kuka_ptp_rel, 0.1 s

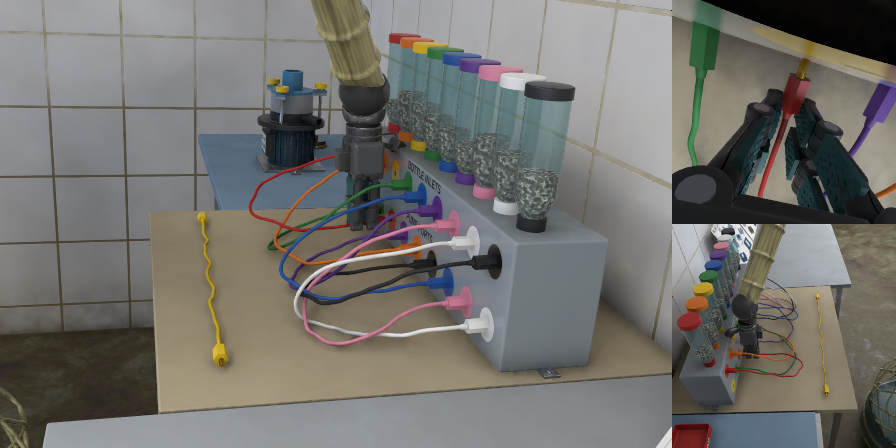R joints 101 9 34 77 -62 -41 56, 844 -55 52, 5 0 -100, -9 -100 0, 15. Torso joints 806. Base. Camera 327 -1335 503, 32 89 -32, 94 -33 5

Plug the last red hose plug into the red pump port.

PTP_REL {A1 0.02, A2 0.01, A3 0.01, A4 -0.04, A5 0.03, A6 -0.03, A7 -0.06}
GRIP(7.9)
